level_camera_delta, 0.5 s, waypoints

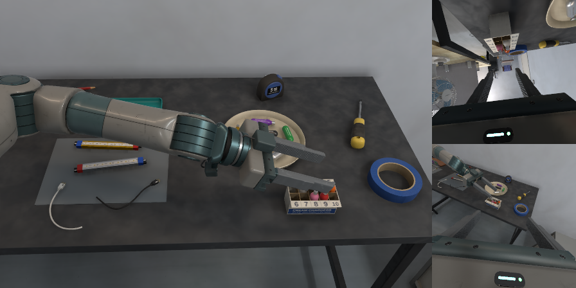R 401 427 242, -32 55 77, 93 1 38, 128. L 213 566 480, 93 35 2, -2 0 100, 63. Camera 693, 1 72 70, 100 -2 0

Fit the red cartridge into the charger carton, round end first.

R500500500500500500500 L446438499500500500507
